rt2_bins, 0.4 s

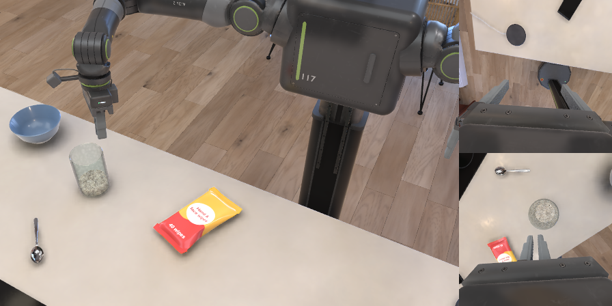R 423 -484 189, 19 3 -98, -67 -73 -15, 9. L 311 319 315, 0 0 -100, 0 -100 0, 110. Camera 1096 121 965, -66 -27 -70, -39 92 1

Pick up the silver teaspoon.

0 162 105 130 118 117 180 174 128 128 128 128 128 128 0
